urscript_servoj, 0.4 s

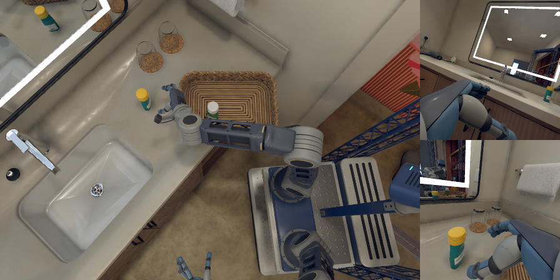R joints 31 10 14 94 117 -50 -48, 691 -421 986, 61 -28 -74, -27 -95 13, 70, tips 13 -2 104, 20 81 106, 6 81 106, -8 34 55. L joints 31 16 5 132 102 80 -79, 624 109 878, 12 -97 -22, -96 -5 -27, 81, tips 13 10 103, 18 -89 104, 3 -89 105, -11 -90 102. Torso joints 253. Camera 567 10 1934, -2 -28 -96, -100 9 0
servoj([0.5364, 0.1672, 0.2437, 1.6449, 2.0340, -0.8740, -0.8346]) # right
rq_move(32) # right
set_thumb([0.013, -0.002, 0.104]) # right
set_index([0.020, 0.081, 0.106]) # right
set_middle([0.006, 0.081, 0.106]) # right
set_ring([-0.008, 0.034, 0.055]) # right
servoj([0.5470, 0.2717, 0.0905, 2.2981, 1.7849, 1.3911, -1.3828]) # left
rq_move(0) # left
set_thumb([0.013, 0.010, 0.103]) # left
set_index([0.018, -0.089, 0.104]) # left
set_middle([0.003, -0.089, 0.105]) # left
set_ring([-0.011, -0.090, 0.102]) # left
set_torso([0.253])

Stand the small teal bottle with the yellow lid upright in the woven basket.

servoj([0.5092, 0.1657, 0.2142, 1.7040, 1.9188, -0.8162, -0.4644]) # right
rq_move(31) # right
set_middle([0.006, 0.082, 0.106]) # right
set_ring([-0.008, 0.034, 0.056]) # right
